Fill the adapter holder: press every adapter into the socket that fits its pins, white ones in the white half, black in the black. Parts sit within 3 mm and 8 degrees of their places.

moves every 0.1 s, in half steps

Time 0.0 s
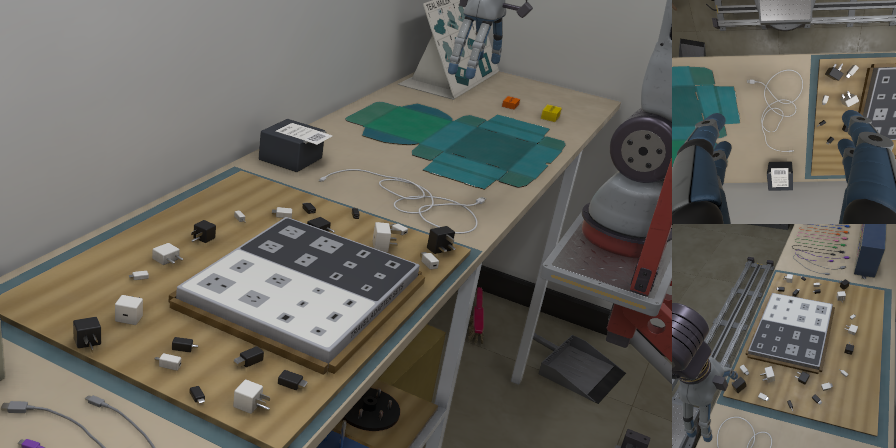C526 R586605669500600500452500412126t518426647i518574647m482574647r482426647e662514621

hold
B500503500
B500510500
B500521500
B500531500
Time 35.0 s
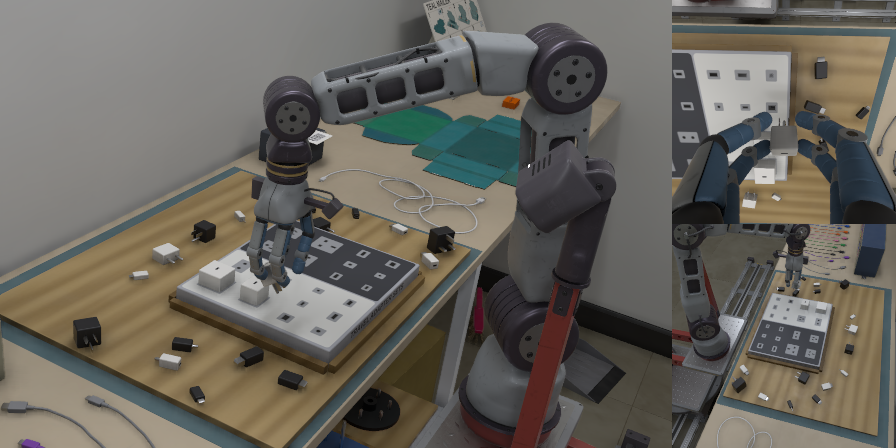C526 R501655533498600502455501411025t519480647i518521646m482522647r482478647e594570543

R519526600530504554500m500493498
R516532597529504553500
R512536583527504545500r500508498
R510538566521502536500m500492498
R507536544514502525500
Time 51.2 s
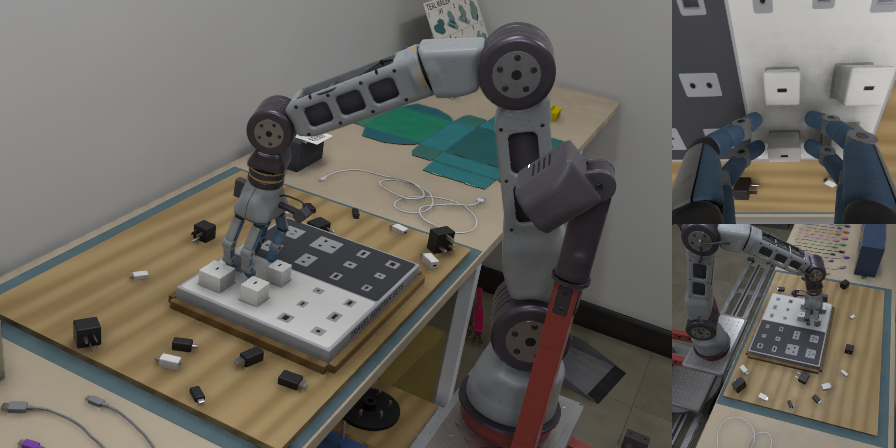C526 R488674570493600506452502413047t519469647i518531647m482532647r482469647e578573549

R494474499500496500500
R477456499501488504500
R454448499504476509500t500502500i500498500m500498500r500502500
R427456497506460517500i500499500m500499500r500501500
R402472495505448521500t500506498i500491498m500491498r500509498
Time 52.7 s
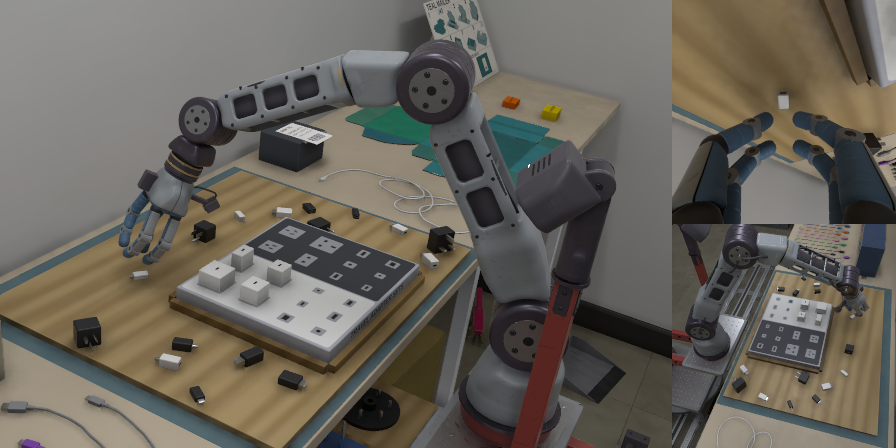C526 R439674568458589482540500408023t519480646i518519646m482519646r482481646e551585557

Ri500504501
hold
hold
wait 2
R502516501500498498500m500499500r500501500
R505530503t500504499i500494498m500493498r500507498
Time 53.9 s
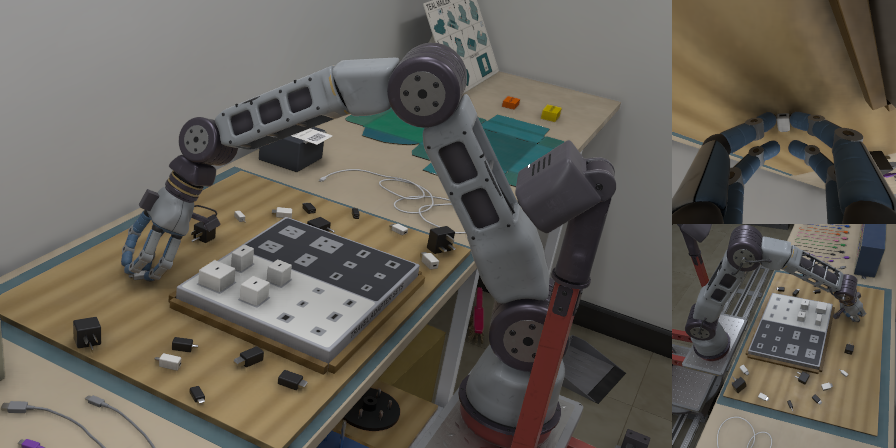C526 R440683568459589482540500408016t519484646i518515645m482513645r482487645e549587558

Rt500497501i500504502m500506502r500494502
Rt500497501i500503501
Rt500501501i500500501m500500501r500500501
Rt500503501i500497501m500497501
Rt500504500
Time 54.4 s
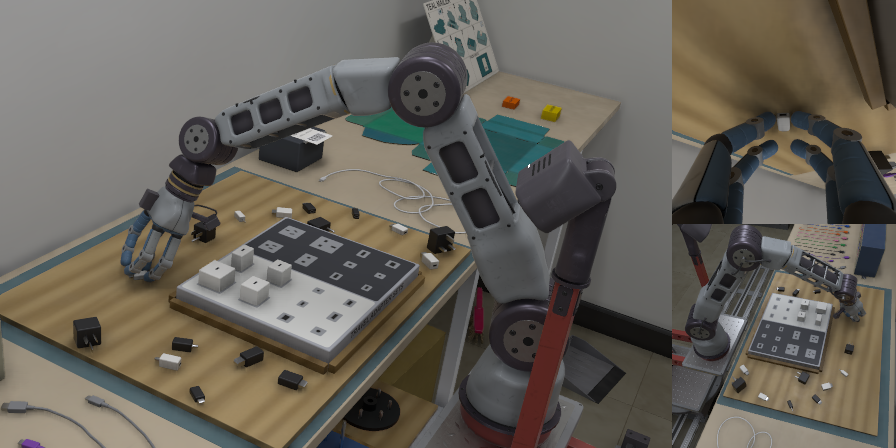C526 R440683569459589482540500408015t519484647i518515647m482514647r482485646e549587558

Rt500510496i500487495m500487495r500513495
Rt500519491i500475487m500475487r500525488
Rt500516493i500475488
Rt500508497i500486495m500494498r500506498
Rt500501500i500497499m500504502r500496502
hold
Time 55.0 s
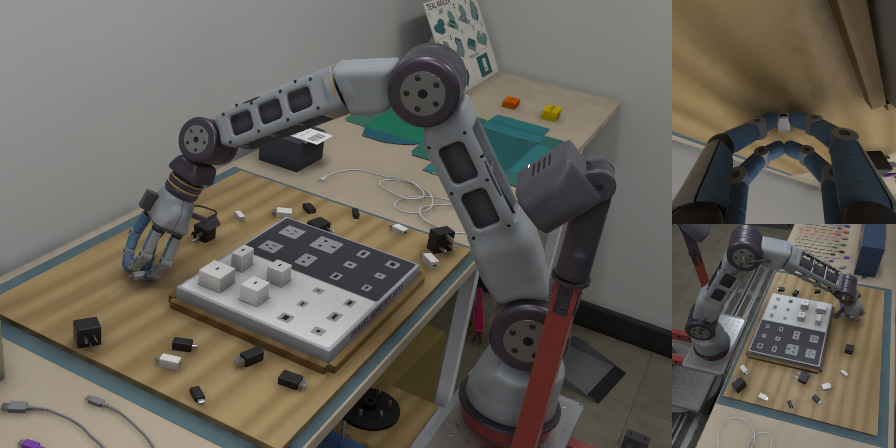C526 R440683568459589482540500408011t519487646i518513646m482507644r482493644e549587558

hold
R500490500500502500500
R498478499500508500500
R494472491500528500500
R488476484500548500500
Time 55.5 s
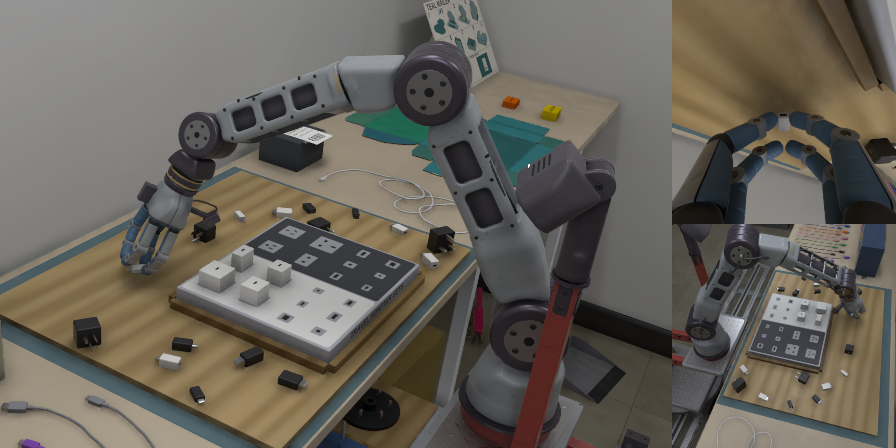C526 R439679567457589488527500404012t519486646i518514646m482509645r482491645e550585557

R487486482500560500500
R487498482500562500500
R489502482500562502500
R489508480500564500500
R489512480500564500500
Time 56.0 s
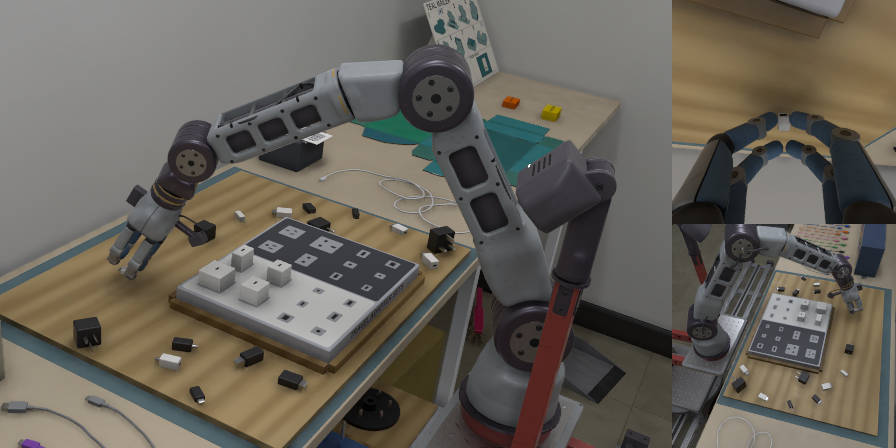C526 R436679563457589514470500405012t519486646i518514646m482509645r482491645e550585549

R488516484500560500500
R493518487500548500500
R494520491500534500500
R497514495500518500500
R500508498t500502499i500497499
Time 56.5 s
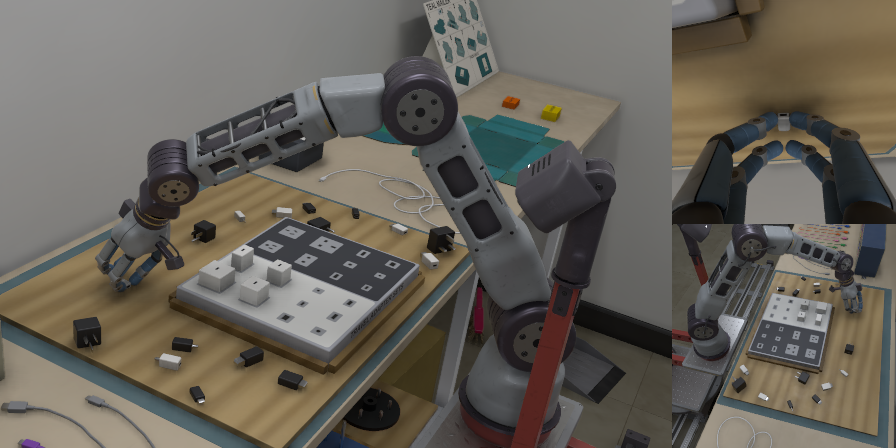C526 R435683561464589527441501419012t519486646i518514646m482509645r482491645e544589544

Rt500501500i500499500
R500502500t500499500i500501500
Rm500501500r500499500
Rt500498500i500501500m500502500r500498500
Rt500498500i500502500
Rt500495500i500505500m500505500r500495500
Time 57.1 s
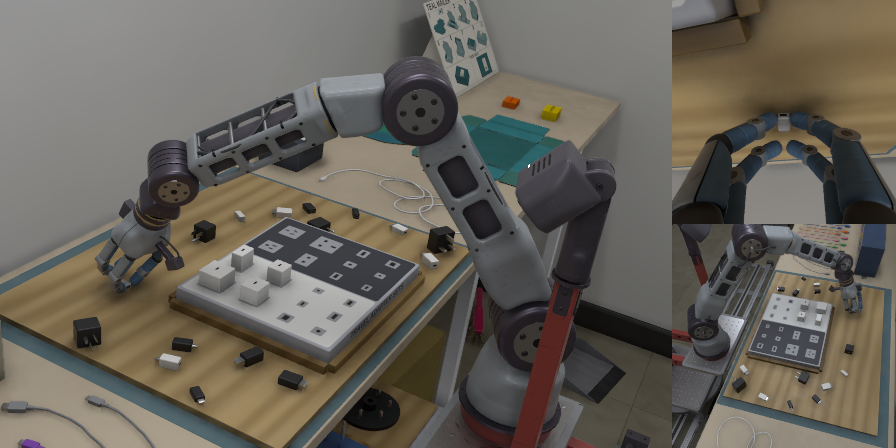C526 R435683561464589527441500419014t519485646i518515646m482510645r482490645e544589544

Rt500495500i500506500m500504500r500496500
Rt500494500i500506500
hold
R500500500503500503500t500497501
R502500500507502511500t500499501i500501501m500505502r500495502
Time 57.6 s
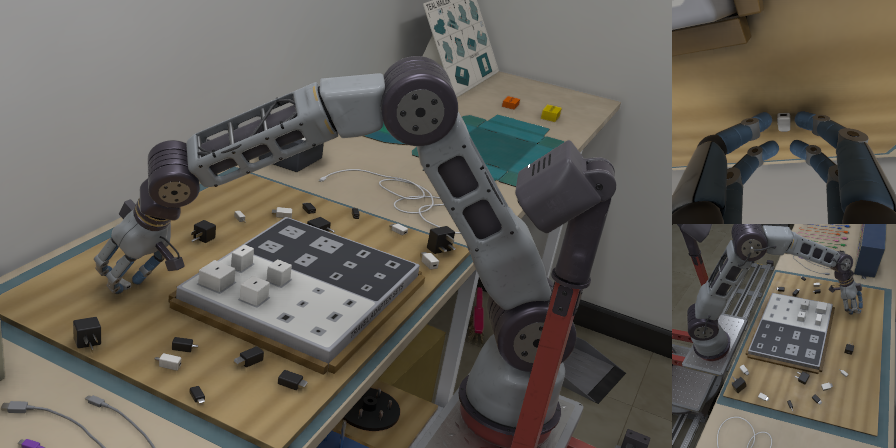C526 R435683561463589527441501419025t519479646i518520646m482514645r482486645e544589544

R504498499513502518500t500501500i500498500m500501501r500499501
R505498497518500524500t500505499i500492498m500495499r500505499
R507498496521500528500t500507498i500489497m500491497r500509497
R509496494522500530500t500500501i500501501m500504501r500496501
R507498494519500528500
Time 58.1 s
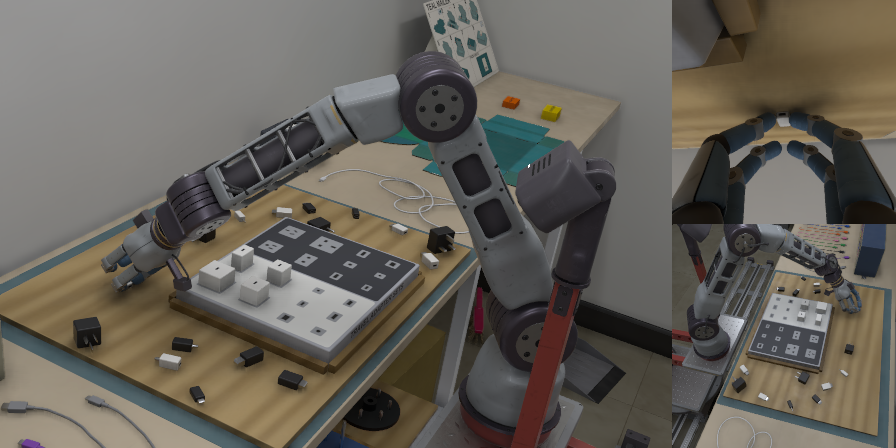C526 R436682561446573541440501420014t518484645i518514644m482511644r482489644e549585540

R505498495516498525500
R501498498512500516500
R500498498506500509500
hold
hold
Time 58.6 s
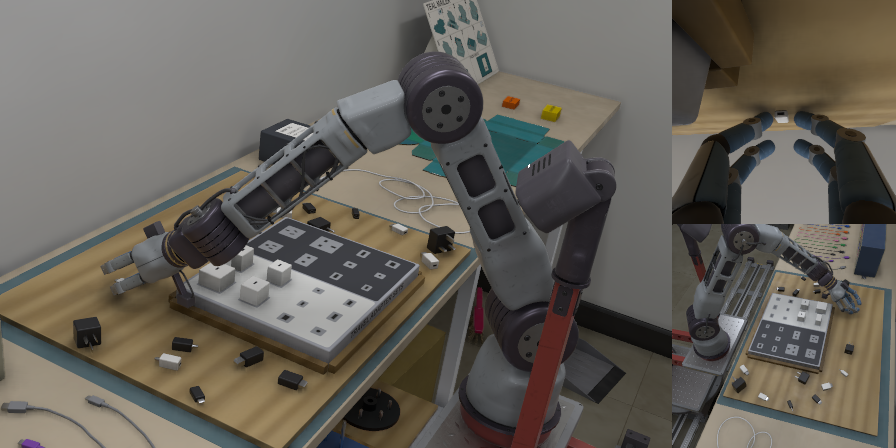C526 R436681560436561547441500419023t518481647i518519646m482519647r482481647e550585538

hold
hold
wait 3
R502502501500492500500
R503504503500486500500t500502500i500499500m500498500r500502500
R503504503t500506500i500495500m500495500r500505500
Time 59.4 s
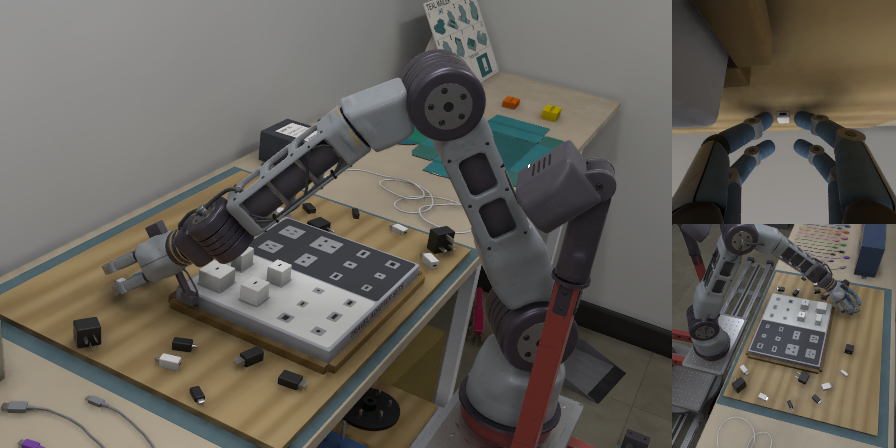C526 R436682561434561543446500416022t518482647i518519646m482518647r482482647e551584539

hold
Ri500495500m500496500r500505500
R500502500t500506498i500493498m500492498r500507498
Rt500515494i500481492m500481492r500519492
Rt500517492i500477489m500477489r500522489
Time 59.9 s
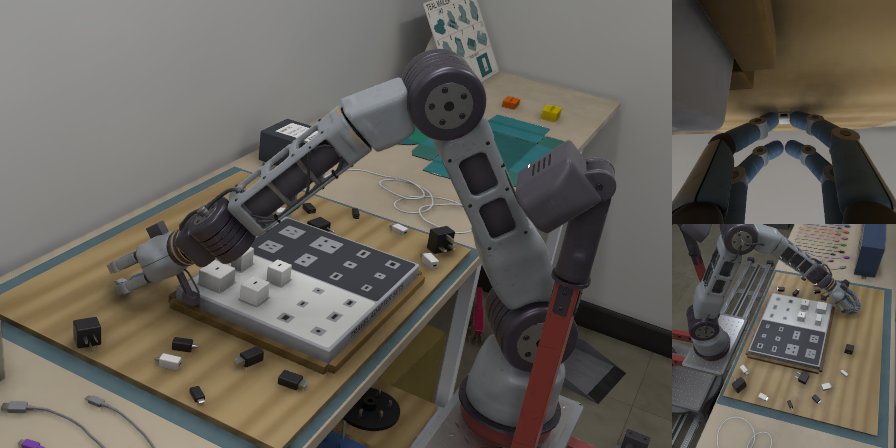C526 R436682561433561543446500416010t518488646i518514646m482506644r482494644e551584540

Rt500509496i500486494m500491496r500509496
Rt500503499i500493498m500501501r500499501
Rt500499501i500500501m500508503r500492503
hold
R500498500
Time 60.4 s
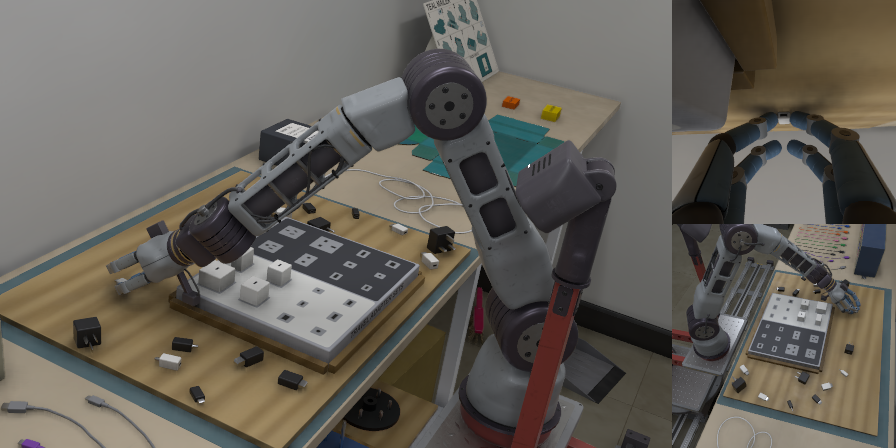C526 R436682561434561543446500416012t518486647i518514647m482512646r482488646e551584540

R500488500
R500472500500502500500i500499499
R506446501499512496500
R516426498494524493500
R532422496489544488500
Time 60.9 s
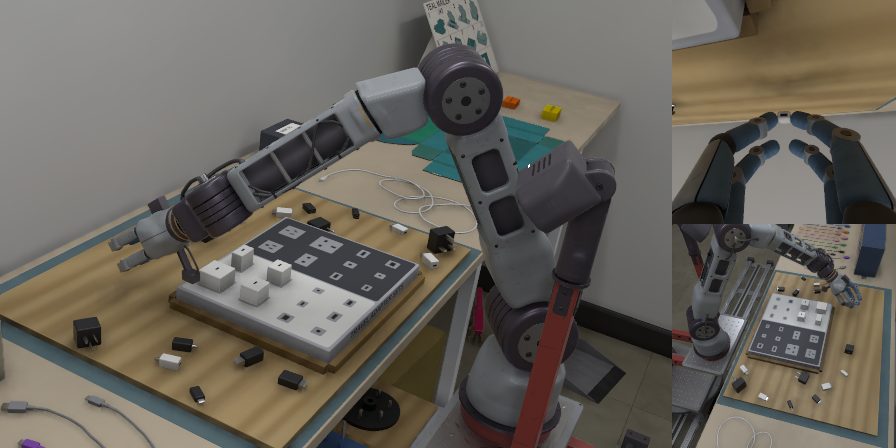C526 R439669561442565549435499424013t518486647i518515647m482513646r482487646e556581539

R549432496484564483500
R562448493475578481500
R570460491471586484500
R574472492468592487500t500501499
R579480493466594494500
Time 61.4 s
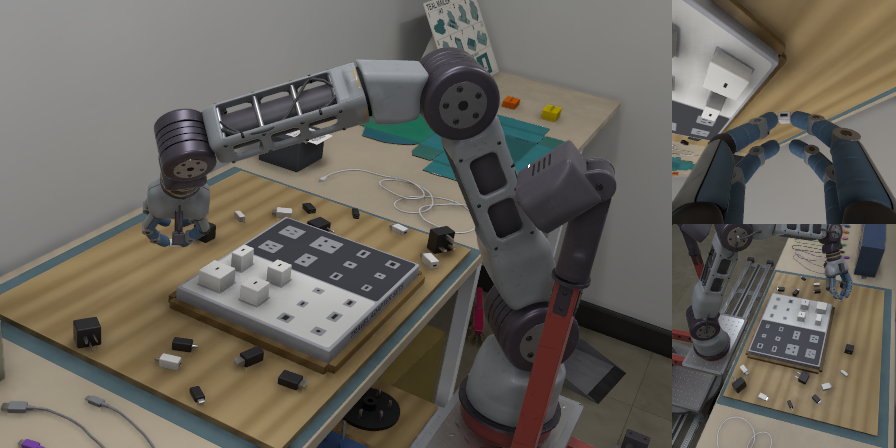C526 R459658559493584554401499488013t518486647i518515647m482513646r482487646e555582537

R582490496465594500500m500499500r500501500
R583494496466596504500t500503499i500496499m500497499r500503499
R585498494467596510500t500504498i500494498m500495498r500505498
R588500489471596515500i500493498m500495498
R589504486474594521500t500504499i500494498m500497499
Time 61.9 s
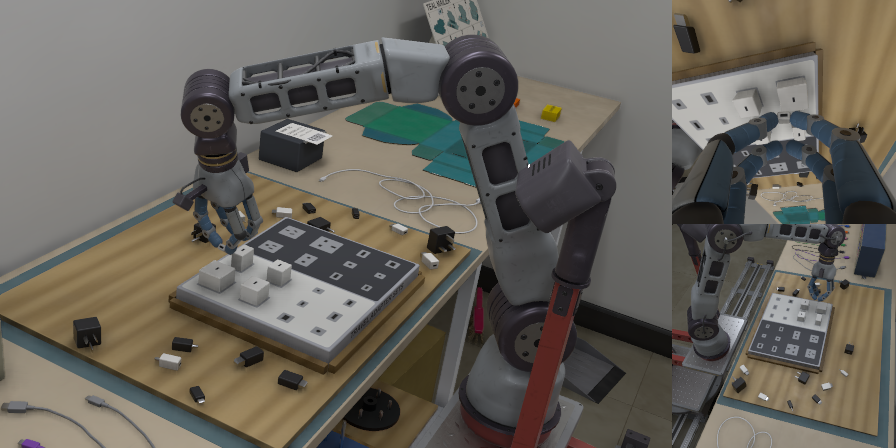C526 R482657555516597519427499569012t518487646i518514646m482509645r482491645e562579543

R586510483480594526500r500502500
R586512481484594529500i500494498m500499500
R585516477487592532500i500495498
R580520474494592534500t500503499i500496499m500501501r500499501
R576524473500590533500t500502499i500497499m500502501r500497501
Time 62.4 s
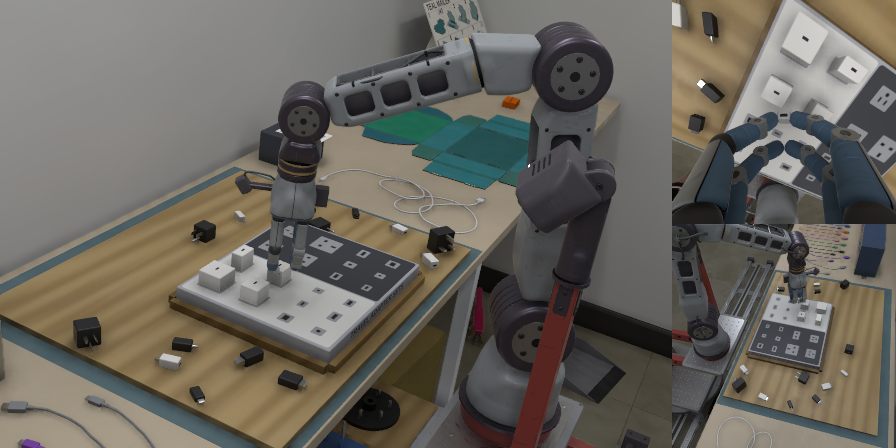C526 R504662549494600503505498600012t518487647i518514646m482508645r482492645e594570544

R564528476502576526500i500498499m500503501
R551530481505560521500t500501499
R532528488506542515500i500498499m500503500r500498500
R518522491504526507500i500498500
R507516496501514504500t500503499i500497499m500499500r500501500
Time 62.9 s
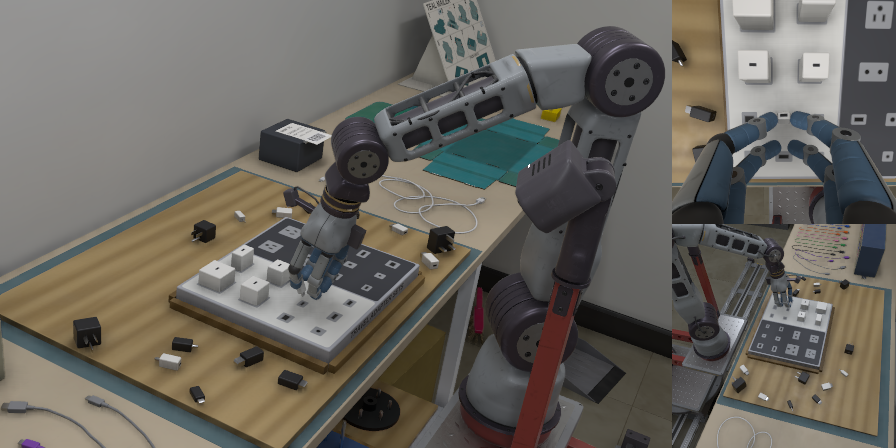C526 R514669545482598512547498588013t518486646i518515647m482512646r482488646e611570545

R504510499t500504499i500494498m500497499r500503499
hold
hold
hold
hold
Rt500503499i500496498r500499500
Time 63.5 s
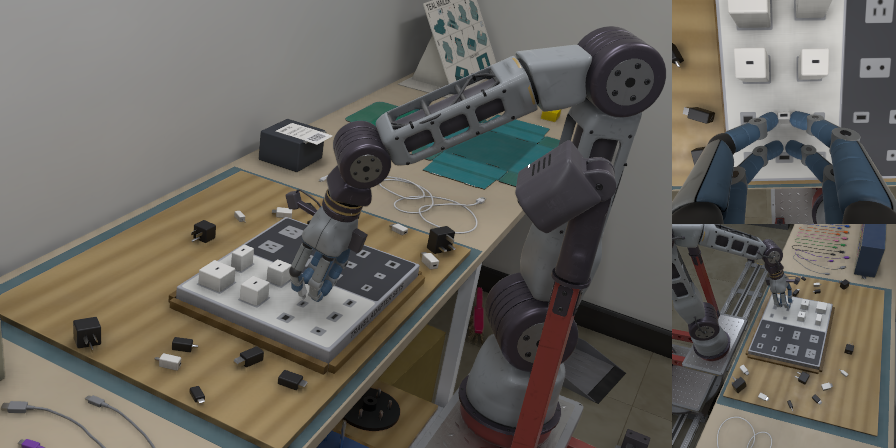C526 R514670545481597512548499588012t518487647i518514646m482509645r482491645e612570545

Rt500502499i500496499m500501501
Ri500497499r500498501
hold
Ri500496499
R500506500502500500500
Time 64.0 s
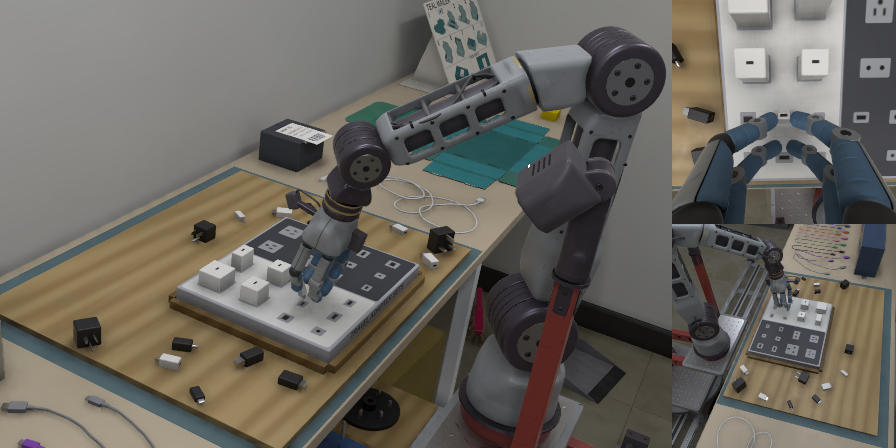C526 R514670545481597512548498588012t518486647i518514646m482510646r482490646e612570545

R498514500
R498516500
R498514500
R498510500i500497499
R500508500m500501500
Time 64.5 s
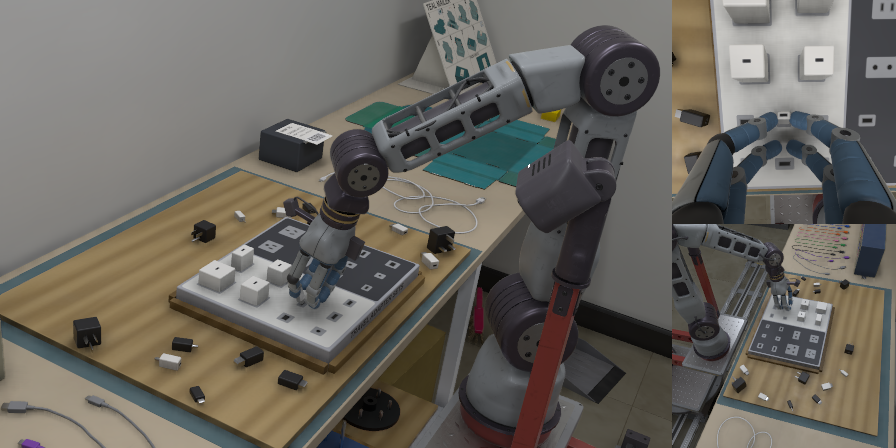C526 R513673545481597513548498588012t518486646i518514646m482510646r482490646e609570544

R504504499
R505502497i500496499m500500499
R505502497t500503499m500499499r500501499
R505502497500502498500i500495498m500498499r500502499
R508504498t500504499i500494498m500498500
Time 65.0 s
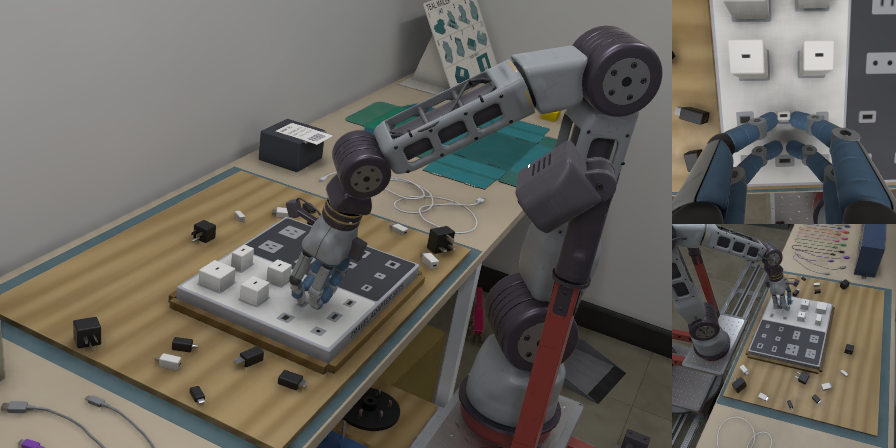C526 R514673545481597513548498588011t518487646i518514646m482509645r482491645e610570545

R508504498t500505499i500493498m500497499r500503499
Rm500497499
Ri500494498m500498499
Rt500503499i500495499m500501501r500499501
Ri500496499m500502501r500498501
Rt500502499i500497499m500503501r500497501
Rt500501500i500498500m500503501r500497501
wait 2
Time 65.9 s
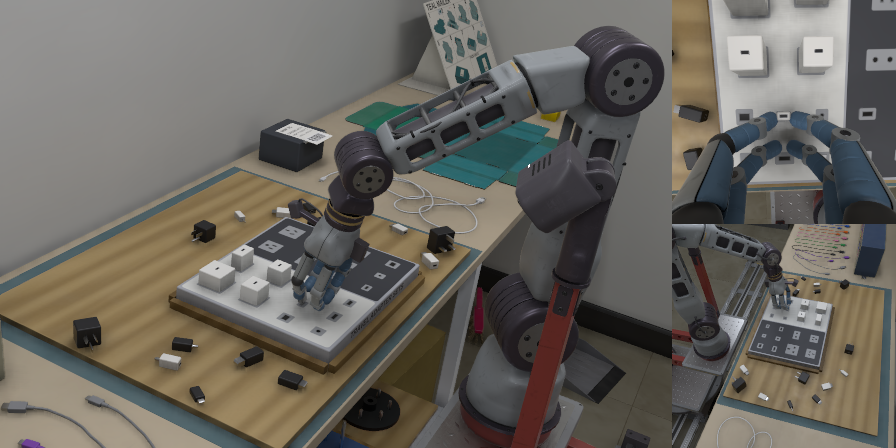C526 R515673544481597513548498588012t519486647i518514646m482511646r482489646e611570545

Rt500507497i500490496m500493497r500507497
Rt500516492i500478489m500481490r500519490
Rt500525487i500466480m500470481r500530481
Rt500526486i500464478m500472481r500528481
Rm500473483r500527483
R502504500i500465479
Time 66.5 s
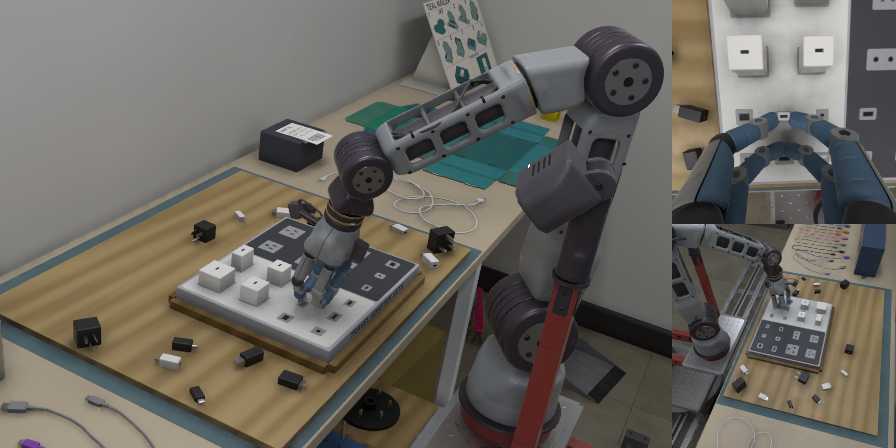C526 R515673544482597513548498588009t519488646i518513645m482505642r482495643e611570545

R502506500
hold
R500508502
R500510502
R502510500
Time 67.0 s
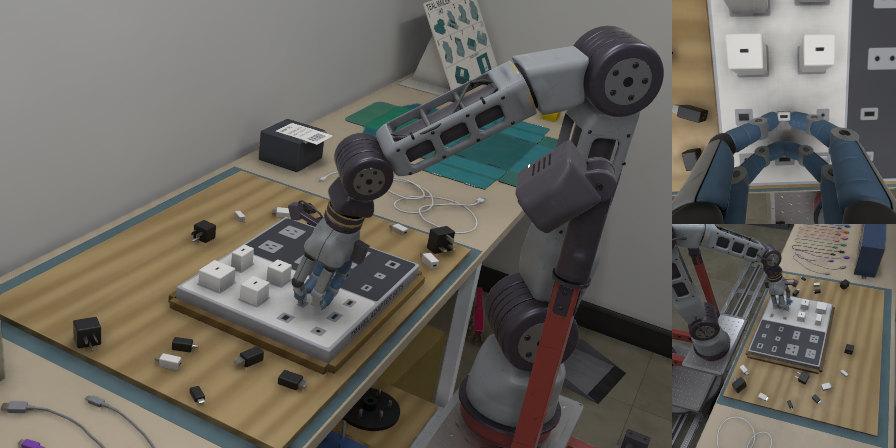C526 R515674544481597513548498588008t519488646i518513645m482504643r482495643e611570545

R502510500
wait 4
Rt500514494i500479490m500484492r500516492
R500504502t500501500i500498500m500498500r500502500
Rt500499500i500500501m500501500r500499500
R500500500t500498501i500502501m500505503r500496503
R499482502496500491500t500504499i500495499m500499501r500501501
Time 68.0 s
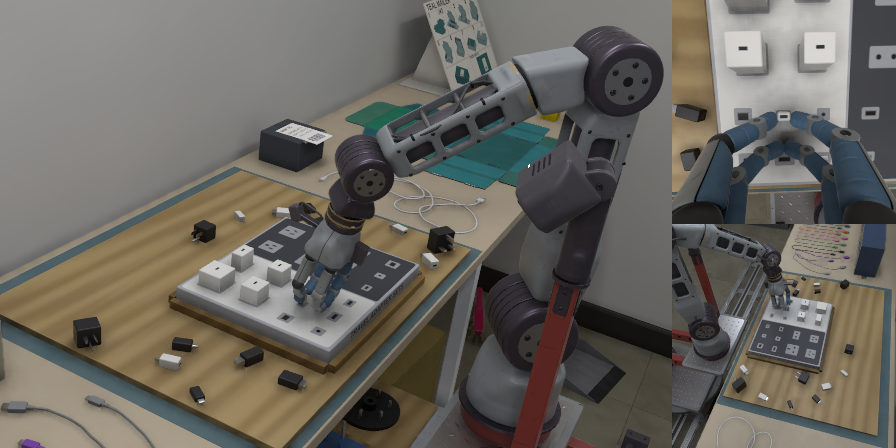C526 R516674544482597513548498587013t519486646i518515646m482507644r482492644e611570545

R497464503490500484500t500512495i500484493m500488495r500512495
R495466503485500479500t500519490i500473486m500477487r500523487
R495478503485500479500t500517492i500476488m500478488r500522488
R495492503490500486500t500510496i500485493m500482490r500519490
Rt500494504i500507504m500505503r500496503
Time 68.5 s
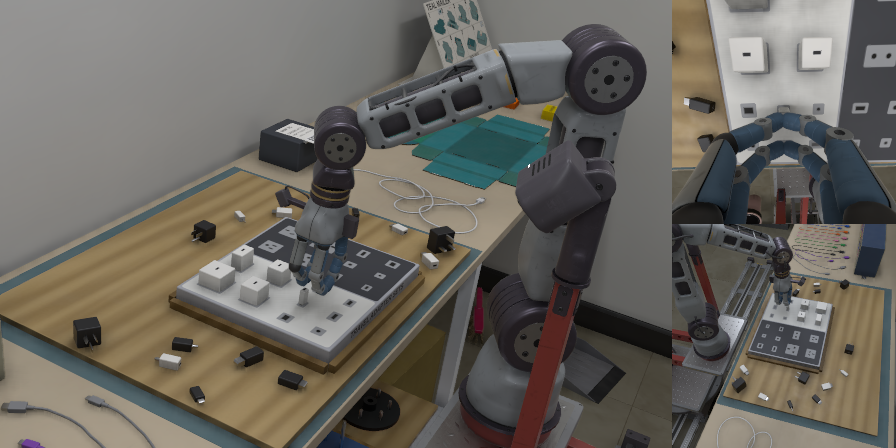C526 R515668545497600502548500588000t519494644i518505643m482505644r482495644e605570544

Rt500496502i500504502m500502501r500499501
Rt500502499i500496499m500493498r500507497
Rt500501501i500501502m500499501r500501501
Rt500502501i500499502m500498501r500502501
Rt500502501i500499502m500498501r500503501
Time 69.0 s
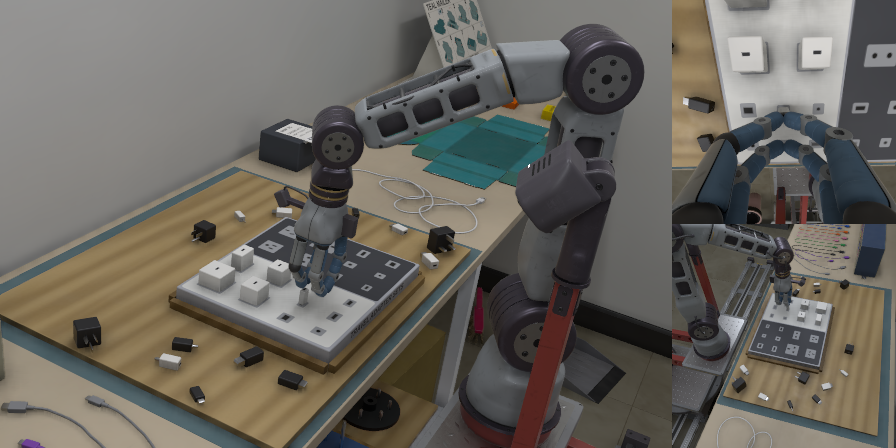C526 R515668545497600502548499588000t519492646i518508646m482507647r482493647e604570544

Rt500504500i500496500
R500506500t500509496i500487494m500486493r500514493
R500512500t500519490i500473484m500472483r500528483
R500516500t500513493i500480490m500479489r500521489
R502516500t500505498i500492497m500490496r500510496
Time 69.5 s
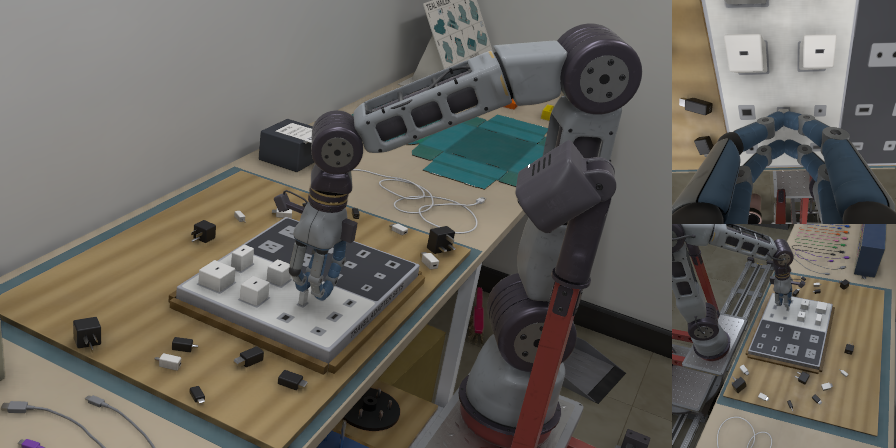C526 R515670545497600502548500588000t519495646i518505646m482505646r482495646e603570544

R502518500t500501499i500497498m500495498r500505498
R502520500500500498500t500510494i500484491m500482490r500518490
R502522500t500520489i500471482m500469480r500531480
R502520501t500524486i500465477m500463474r500537474
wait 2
R502514501
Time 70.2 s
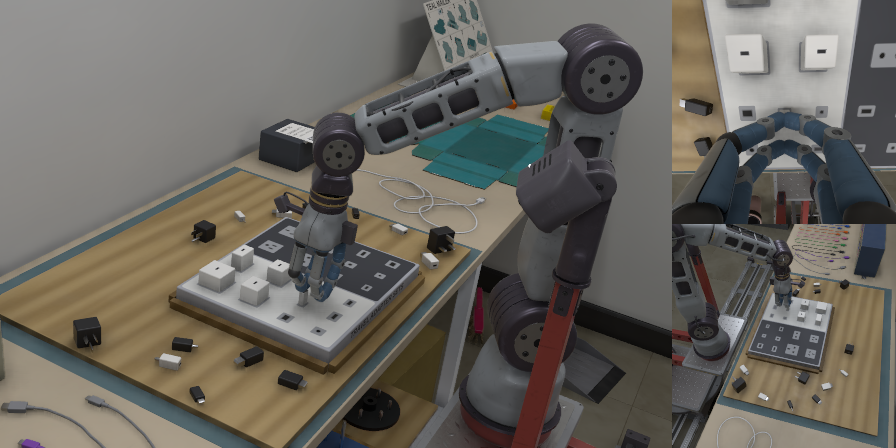C526 R515670544496600502548500588000t519496644i518505645m482505646r482495646e604570544

R502508501
R502502501
R502496501
R500486498
R493478496500498498500
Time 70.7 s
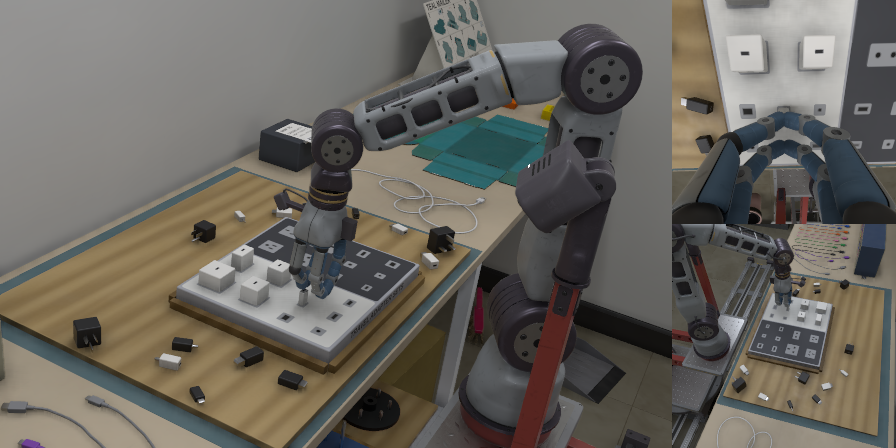C526 R515668544497600502548499588000t519496645i518505645m482505646r482495646e604570544

R472474486500492498500
R446476474500484500500t499523486r500535475
R422486459500478498500t499516491i500475485m500474484r500526484
R406498451500474498500t499505497i500489495m500489494r500511494
R396510445500470498500t500493501i500505501m500506500r500494500
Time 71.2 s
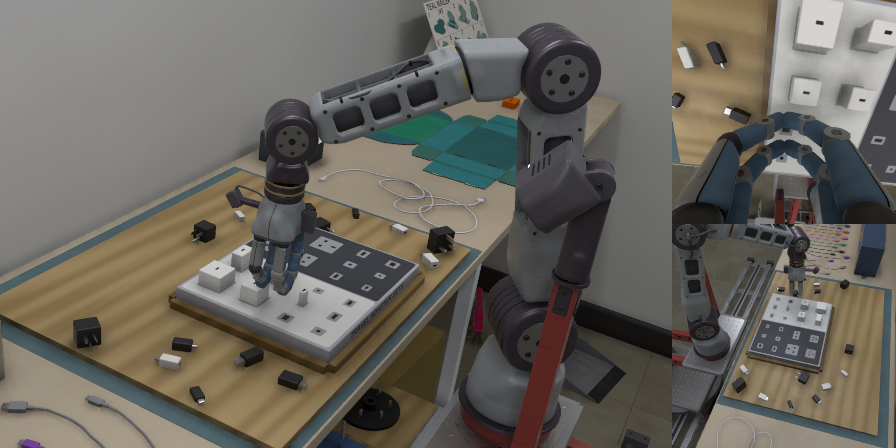C526 R496665535499600502531499595000t518494645i518505645m482505646r482495646e589571543

R394514446498470499500t500495501i500504501m500504500r500496500
R396524447498472499500t500494501i500507501m500507500r500493500
R406530451500474498500t500493501i500509501m500508501r500491501
R424536461500478500500t500490501i500511501m500511501r500489501
R446536472498484500500t500490500i500510500m500510500r500490500
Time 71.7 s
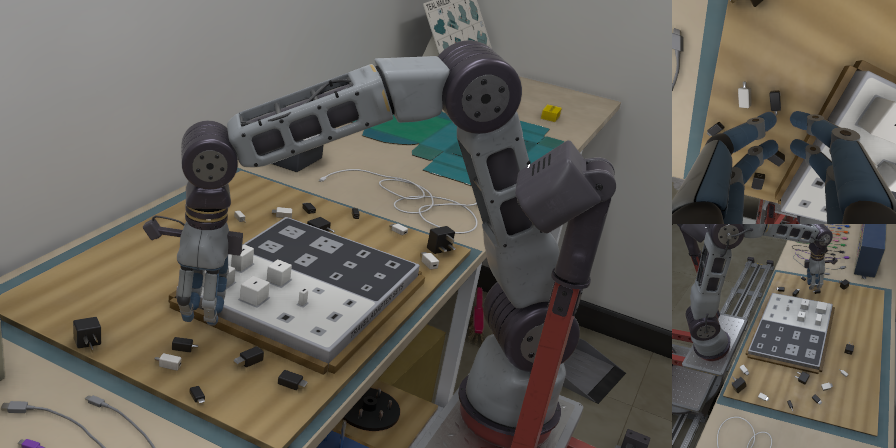C526 R472672522501600501508499600018t518483647i518517647m482516647r482483647e561579537

R467530483498490500500i500507500m500507500r500493500
R482524492
R493514498
R500508500
hold
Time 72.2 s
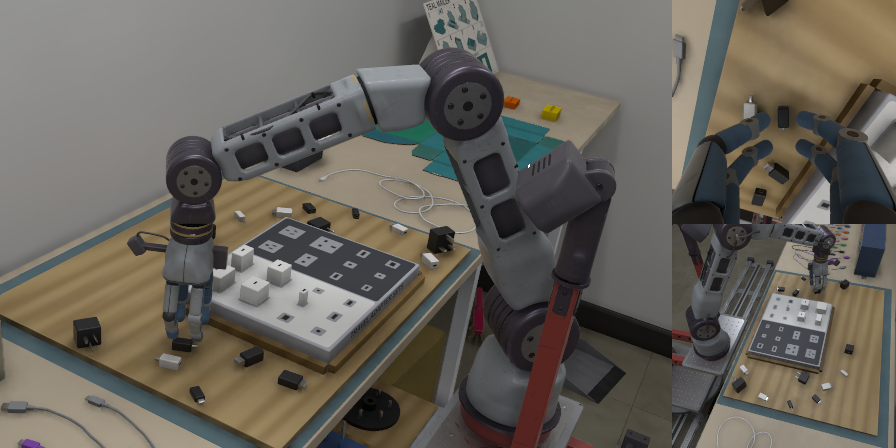C526 R469677521501600500505500600028t518478646i518522647m482521647r482478647e556582535

hold
hold
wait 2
R500514500t500503500i500497500m500498500r500503500
R500528498500502502500t500504499i500493498m500494498r500506498
R500538498t500501500i500498500m500499500r500501500
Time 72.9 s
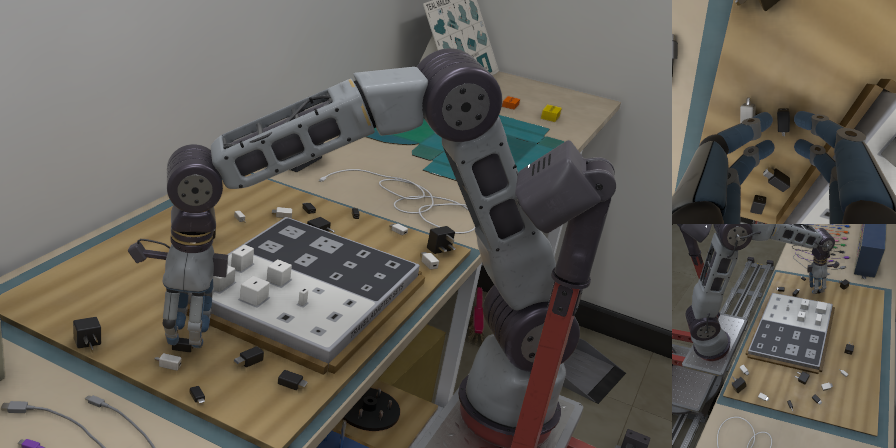C526 R469681520500600501506499600021t518481646i518518646m482518646r482482646e555582535

R500536500t500502499i500497499m500497499r500503499
R500526500t500506499i500492498m500492498r500508498
R500510500t500500501i500499500m500500501r500501500
Rt500503500i500495499m500495499r500505499
Rt500497501i500506502m500505502r500495502
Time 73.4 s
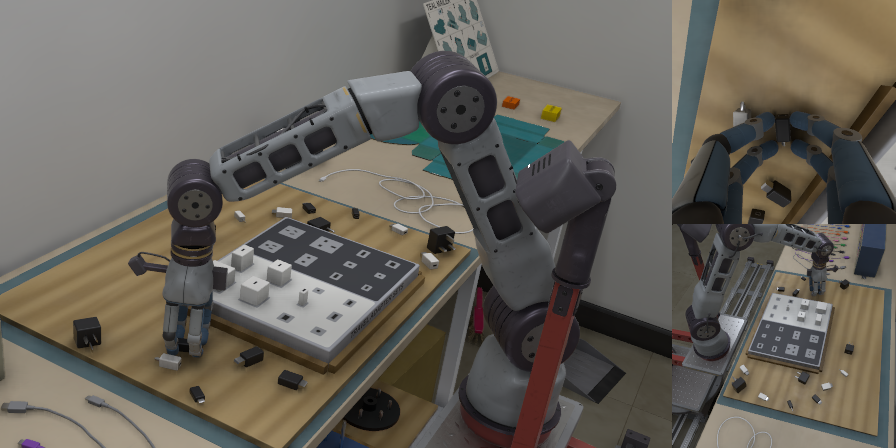C526 R469685520500600501506499600015t518483646i518514645m482515645r482486645e553583535

R500500500t500501500i500501501m500501501r500499501
Ri500502501
Rt500508497i500488496m500489496r500511496
Rt500516493i500477489m500477489r500523490
Rt500520491i500471485m500471485r500528486
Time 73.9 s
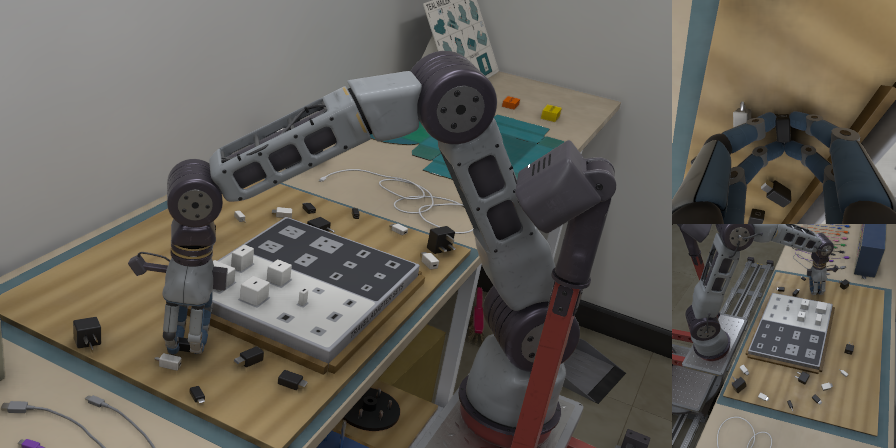C526 R469685520500600501506499600011t518486645i518513645m482505642r482495642e553583535

Rt500517492i500475488m500482491r500518491
Rt500515494i500478490m500489495r500511495
Rt500509496i500486494m500497499r500503499
Rt500507497i500488495m500499500r500501500
Rt500507498i500489496m500500501r500499501
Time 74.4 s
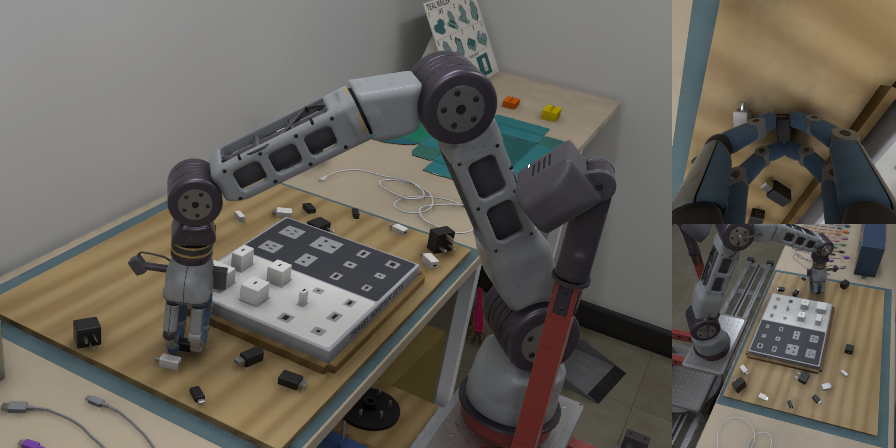C526 R469685520500600501506499600011t518486645i518513645m482505642r482495643e553583535

Rm500501501
Rt500509497i500488495m500499500r500501500
R502494500500504500500i500487495m500498499r500502499
R503486497500514500500t500507496i500488495m500499499r500501499
R511486495500534500500t500506497i500490496m500501500r500499500
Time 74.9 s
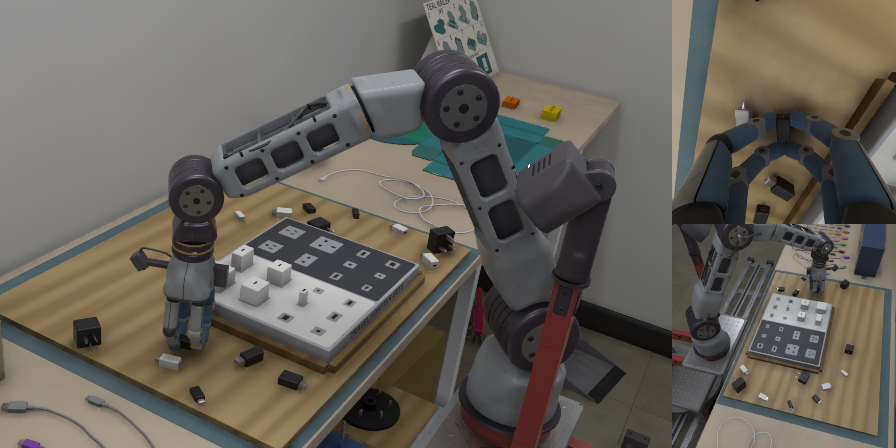C526 R469683520500600501513499599011t518486646i518513646m482505643r482494643e554583535

R518492491500554500500i500491497m500502501r500498501
R522500490500566500500t500507498i500489496m500499500r500500501
R520506491500570500500t500509497i500487495m500496498r500502499
R517510494500558500500r500504498
R511512495500540500500t500510496m500495498r500506497
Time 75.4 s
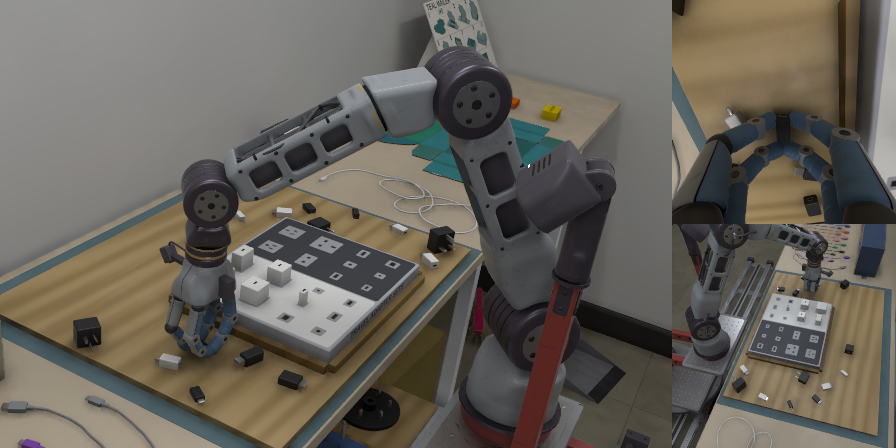C526 R474684518500600501563499577011t518486646i518513646m482505642r482494643e558581535

R505510497500522500500t500509497m500497499r500504499
R502506500t500506498i500491497m500498499r500503499
R500504500500502500500t500502499i500497499m500499500r500501500
Rt500499500i500501500m500501500r500499500
Rr500498500
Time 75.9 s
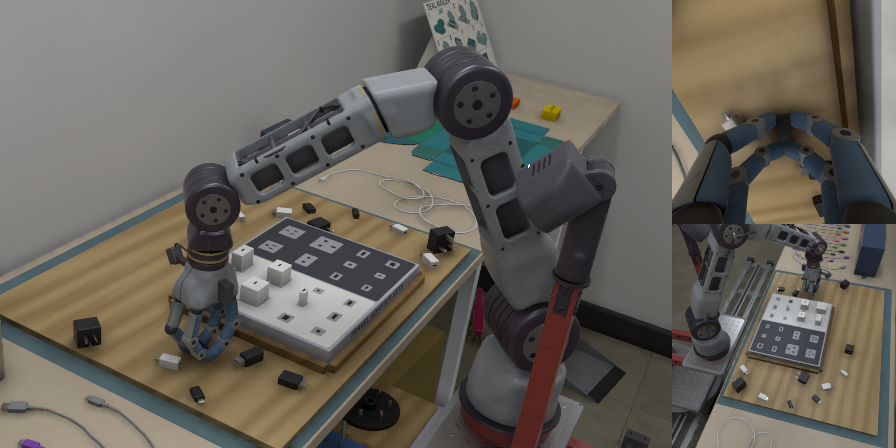C526 R475685518500600501569500573014t518485646i518514646m482505643r482494643e558581534

Rt500499500m500501500
Rt500499500i500501500m500502500r500497501
Rt500497500i500503500m500504501r500495501
Rt500496500i500504500m500505501r500494501
Rt500498500i500503500m500505501r500496501
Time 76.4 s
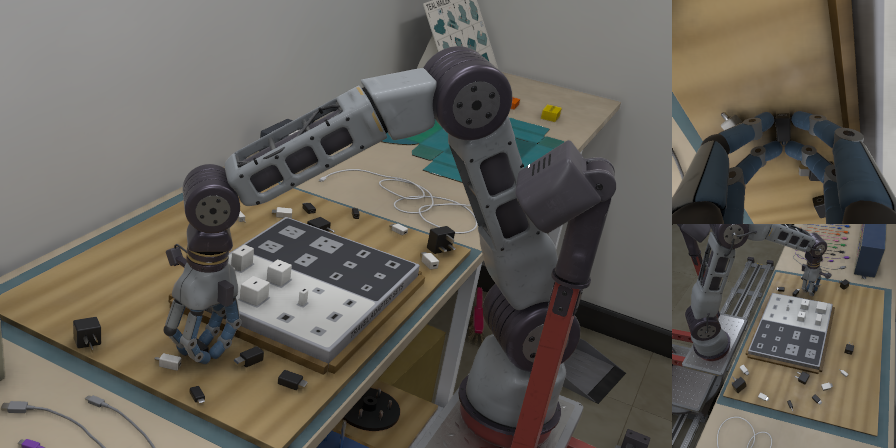C526 R475685518500600501569500573020t518481646i518517646m482509643r482489644e558581534

Rm500505501r500497501
R500500500498500499500m500503501
R500498502491500490500m500501500
R497494505481500480500m500503501r500497501
R492492508464500462500i500501500m500504501r500496501
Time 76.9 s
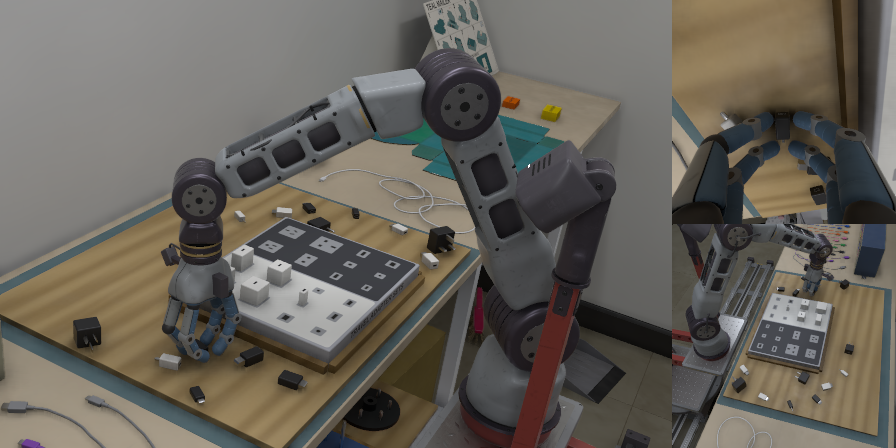C526 R475684518511599490569500573021t518481646i518518646m482513644r482486645e555582536

R488492511447500443500m500505501r500496501
R484494512436500433500t500499500m500505501r500496501
R484494512434500432500m500503501r500497501
R486496512444500442500i500501501m500503502r500497501
R490498511459500459500
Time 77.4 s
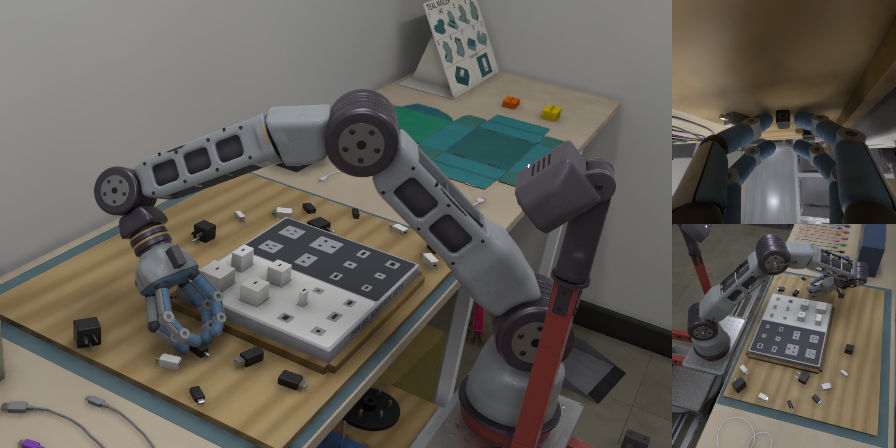C526 R473681520557563447568500573024t518480646i518520646m482519646r482482646e526604547

R497500505475500475500
R499502502489500488500
R500500498497500495500
hold
R500500500
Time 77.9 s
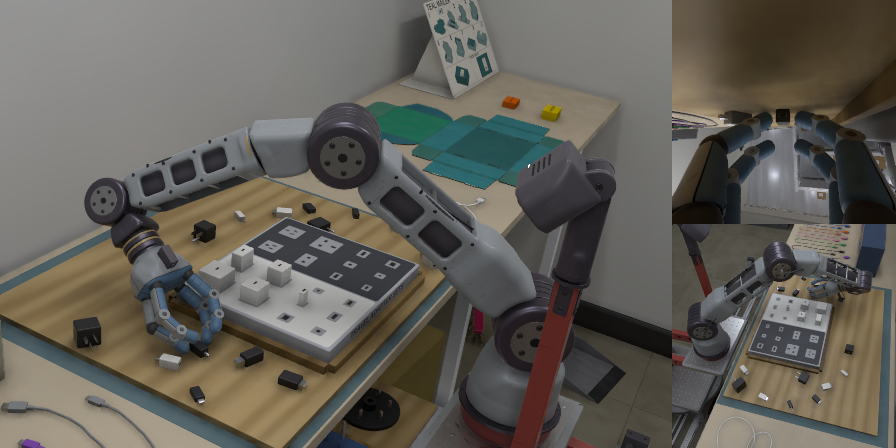C526 R472681520562553442568500573024t518480646i518520647m482520647r482481646e520611550

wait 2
R498504500
R496506501500498500500i500497500m500498500r500501501
Rt500504501i500494500m500495500r500504501
Rm500495500
Rt500504501m500496500r500505500
